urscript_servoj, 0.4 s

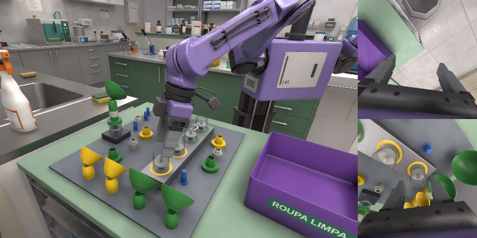R joints 131 0 -60 94 59 -59 28, 419 -614 107, 3 -25 -97, 99 12 0, 56. L joints 152 13 56 91 1 -100 86, 423 18 282, 0 0 -100, 0 100 0, 94. Torso joints 732. Base. Camera 810 -666 371, -88 19 -44, 20 98 4
servoj([2.2850, 0.0030, -1.0411, 1.6478, 1.0257, -1.0251, 0.4938]) # right
rq_move(104) # right
servoj([2.6511, 0.2199, 0.9856, 1.5869, 0.0150, -1.7535, 1.5069]) # left
rq_move(0) # left
set_torso([0.732])
set_base([0.000, 0.000, 0.0000])

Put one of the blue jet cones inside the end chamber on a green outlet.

servoj([2.4783, -0.0706, -1.1485, 1.8357, 0.9792, -1.1279, 0.4090]) # right
rq_move(180) # right
servoj([2.6506, 0.2194, 0.9856, 1.5877, 0.0134, -1.7513, 1.5066]) # left
set_base([0.000, 0.000, -0.0002])
